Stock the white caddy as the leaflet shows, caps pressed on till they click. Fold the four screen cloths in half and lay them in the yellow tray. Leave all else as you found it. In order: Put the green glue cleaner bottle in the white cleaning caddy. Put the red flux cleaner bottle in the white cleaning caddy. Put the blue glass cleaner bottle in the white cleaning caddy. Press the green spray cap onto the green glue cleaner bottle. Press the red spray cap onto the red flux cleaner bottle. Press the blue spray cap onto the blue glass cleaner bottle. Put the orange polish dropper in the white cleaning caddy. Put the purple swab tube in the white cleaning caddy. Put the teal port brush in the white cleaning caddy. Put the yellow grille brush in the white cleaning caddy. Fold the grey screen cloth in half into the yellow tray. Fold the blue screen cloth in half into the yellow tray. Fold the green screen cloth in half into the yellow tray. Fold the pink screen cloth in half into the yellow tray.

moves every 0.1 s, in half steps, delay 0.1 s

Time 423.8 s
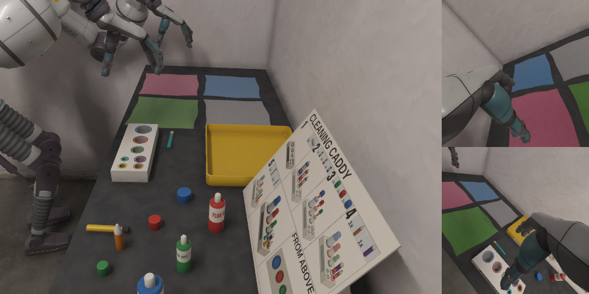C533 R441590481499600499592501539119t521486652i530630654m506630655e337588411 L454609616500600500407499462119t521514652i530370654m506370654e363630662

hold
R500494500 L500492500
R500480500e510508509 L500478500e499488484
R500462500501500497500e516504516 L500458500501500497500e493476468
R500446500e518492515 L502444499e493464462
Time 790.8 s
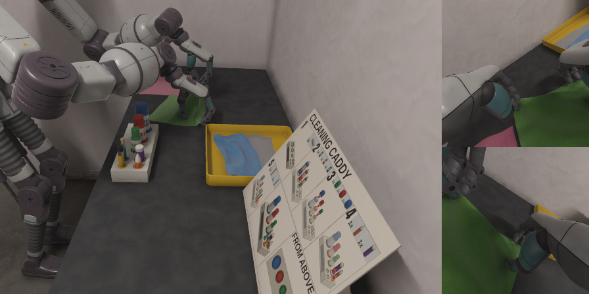C533 R483651526499600500600501497049t521523653i530593655m506592655e407580423 L486631570503600500400503496000t525450650i530431653m505445651e369619630

R500506500
R500506500
R500508500
R500506500
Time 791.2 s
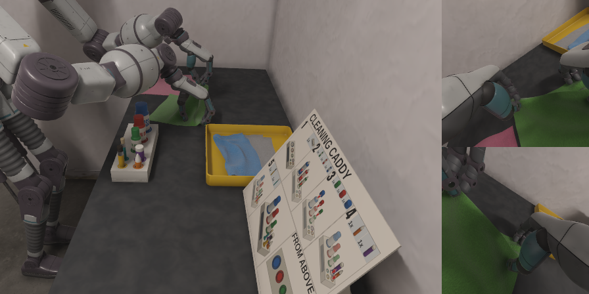C533 R483652526499600500600501497049t521523653i530593655m506592655e407581423 L486631570503600500400503496000t525450650i530431653m505445651e369619630

R500506500
R500508500
hold
Ri499500500
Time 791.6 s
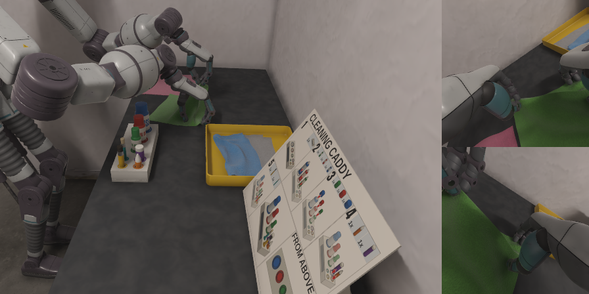C533 R483652526500600500600500497048t521523653i530592655m506592654e407581423 L486631570503600500400503496000t525450650i530431653m505445651e369619629

Rt500500501m501501500
hold
hold
hold
R499506498499500503500m499500500
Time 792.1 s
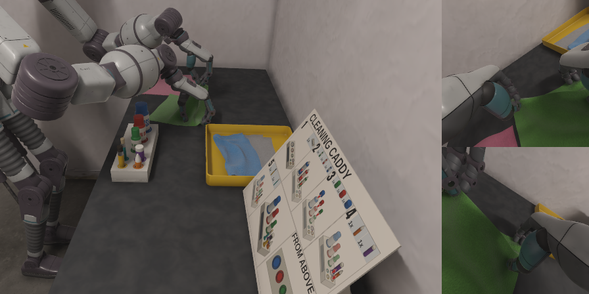C533 R483652526499600500600501497048t521524653i529592655m506593654e407581423 L486631570503600500400503496000t525450650i530431653m505445651e369619630

Ri501500500
hold
Ri501501500
hold
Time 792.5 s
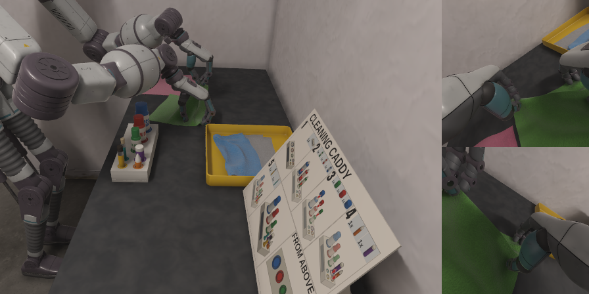C533 R483652526498600500600502497048t522524654i530592655m506593654e407581423 L486631570503600500400503496000t525450650i530431653m505445651e369619630

R500504500
Rt499500499
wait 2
Rt500503500i500497500m500497500
R500506500t500504500i500495500m500495500
hold
Rt500504500i500495500m500495500
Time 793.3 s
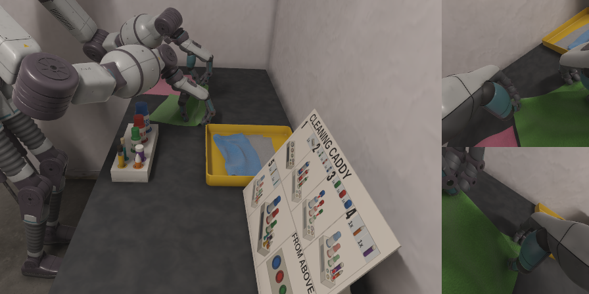C533 R484652526499600500600501497043t522526653i530590655m506590654e407581423 L486631570503600500400503496000t525450650i530431653m505445651e369619629

Ri500495500m500495500
Rt500503500i500494500m500495500
R496508501t500503500i500493500m500495500
Rt500504500i500493499m500495500
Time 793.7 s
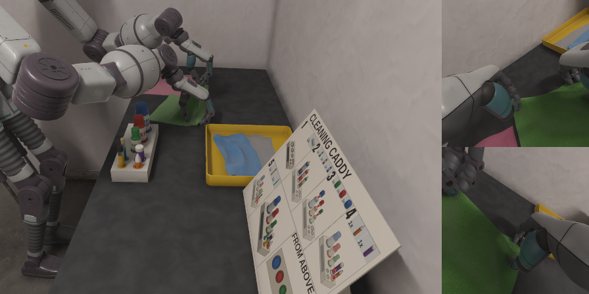C533 R484652526499600500600501497037t522529653i530589655m506584655e407581423 L486631570503600500400503496000t525450650i530431653m505445651e369619629

Ri500492499m500495500
R494506500t500504500i500492499m500494500
R496506499t500504500i500493500m500499500
Rt500504500i500495500
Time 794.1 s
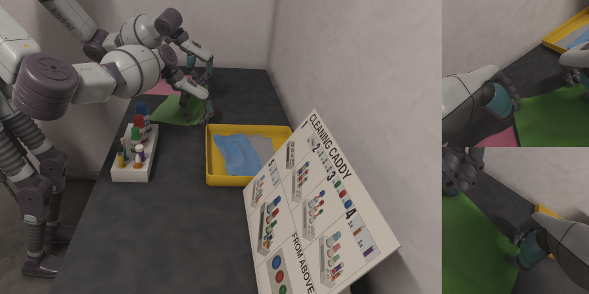C533 R484652526499600500600501497029t522532653i530582655m506581655e407581423 L486631570503600500400503496000t525450650i530431653m505445651e369619629

Rt500504500i500494500
Rt500504500i500493500
Rt500504500i500497499
Rt500504500
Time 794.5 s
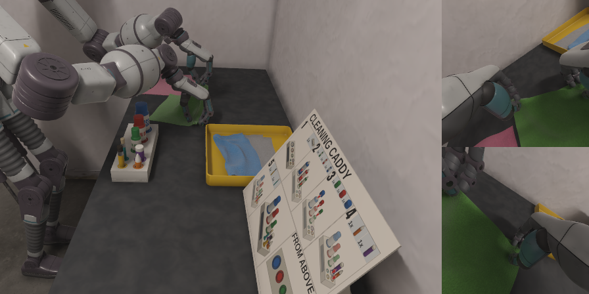C533 R484652526499600500600501497022t522538653i530579656m506581655e407581423 L486631570503600500400503496000t525450650i530431653m505445651e369619629

Rt499504500
Rt499505500
Rt500505500
Rt500506500
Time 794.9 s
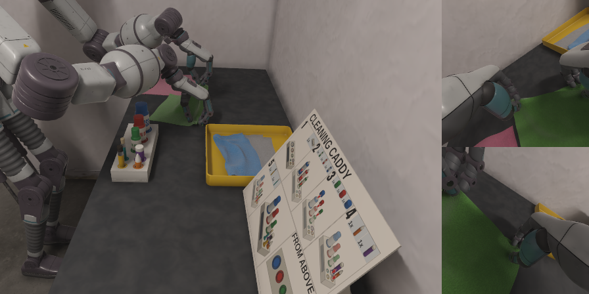C533 R483652526498600500600502497018t522541654i530579655m506581655e407581423 L486631570503600500400503496000t525450650i530431653m505445651e369619630

R500506500t500506500i500499500
Rt501512496i500492498m500495498
Rt502524491i500485495m500490497
Rt504532486i499479493m501488496
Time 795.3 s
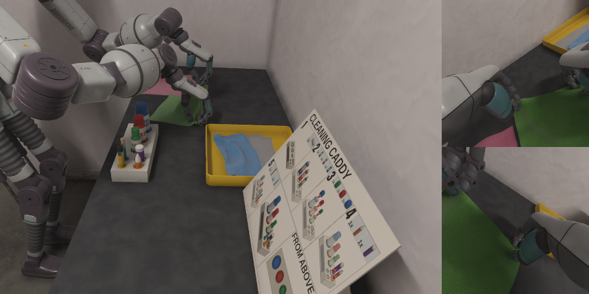C533 R483652526498600500600502497008t522548653i530574654m506578654e407581423 L486631570503600500400503496000t525450650i530431653m505445651e369619629

hold
Rt503522490
R498506501i500484494
Rt504523490m500495499
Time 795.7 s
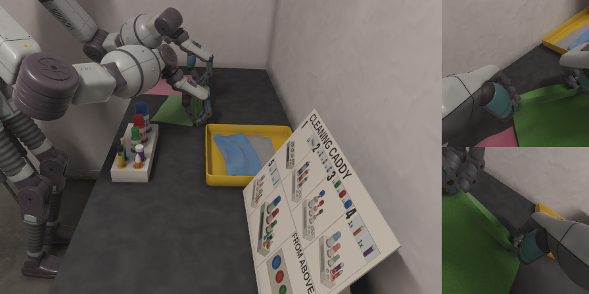C533 R483652526498600500600502497000t521554651i529571653m506571652e407581423 L486631570503600500400503496000t525450650i530431653m505445651e369619629

Rm500495498
Ri499483493
Rt503524489
Rm500495498
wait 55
R501498496500500500500 L502496499
R503490490499498498500 L504492499499502498500
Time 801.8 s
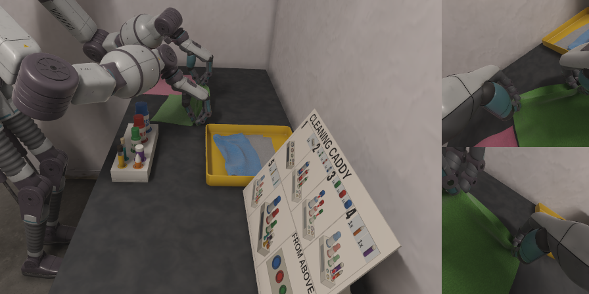C533 R483652526498600500600502498000t521554651i529571653m506570652e407581423 L486631570503600500400503496000t525450650i530431653m505445651e369619629

R506480487501498496500 L506492500
R508474487 L506496500501500497500
R510472486499498496500 L506500500501500497500i499514494
R511470488499498496500 L508502499501500496500
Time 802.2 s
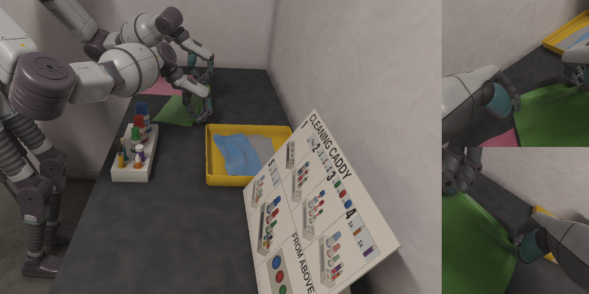C533 R485648524501600500600499499000t521554651i529571653m506570652e407579420 L487630569505600500400505497000t525450650i530431653m505445651e370619629

R514466491501498496500 L511504501
R516466490501498496500e506478487 L511504501499500498500
R516464490499496496500 L513500500499500498500
R516462492 L513496500501500496500
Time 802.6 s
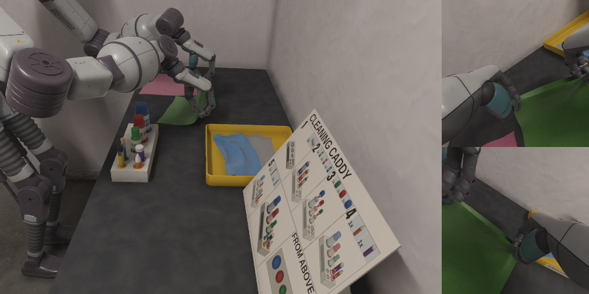C533 R487642522504600500600496500000t521554651i529571653m506570652e407576418 L489630569507600500400507497000t525450650i530431653m505445651e370619629

R518460496501498496500 L515492499501500496500
R518460498501498496500 L515488499501500496500
R518458498501498496500 L516480499
R520456497501498496500 L518472498499500496500
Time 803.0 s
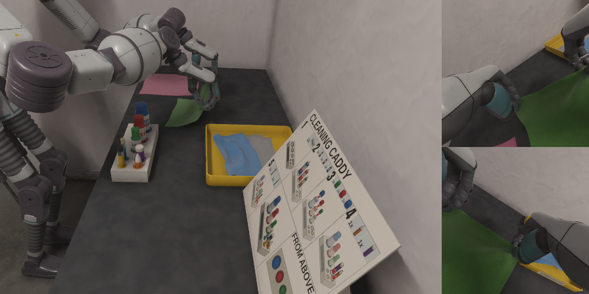C533 R491633521507600500600493502000t521554651i529571653m506570652e409572417 L492629569509600501400509497000t525450650i530431653m505445651e371618628

R518458498501500496500e509478497 L519466500499500496500
R518458498501500496500 L519460500501500496500
R521454499500500494500 L519456500501500496500
R518458498500500494500 L519458500
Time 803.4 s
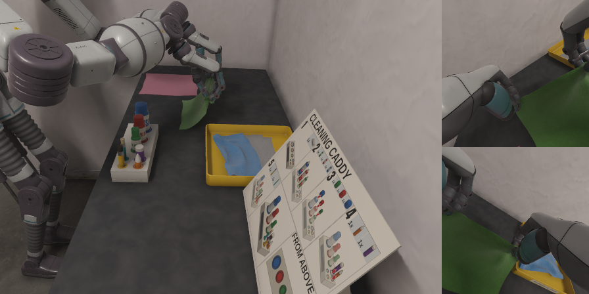C533 R496623521511599500599489503000t521554651i529571653m506570652e411567416 L497620569512599500401512497000t525450650i530431653m505445651e377616627

R519458500 L522456501501500496500
R521456499501500496500 L521456499
R521456499500500494500e511478501 L521458499501500496500
R520460497 L521458499
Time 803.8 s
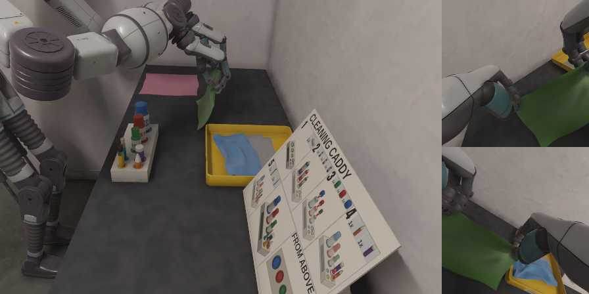C533 R500615521514599501599486503000t521554651i529571653m506570652e412565417 L501612569515599501401515497000t525450650i530431653m505445651e381613626

R521460499501500496500 L521460499499500498500
R519460500501500496500 L521460499499500496500
R518464498501500496500 L519464500501500496500
R518464498501500496500 L519464500
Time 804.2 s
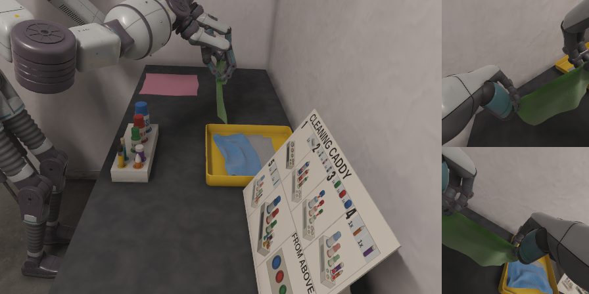C533 R505605520518598501598482503000t521554651i529571653m506570652e415560417 L506603568517599500402517497000t525450650i530431653m505445651e388609625

R518466498501500496500 L517466500501500497500e522480501
R517468500499500496500 L517468500501500496500e520482502
R515470501 L515470501e517486500
R515472499 L515474501499500498500
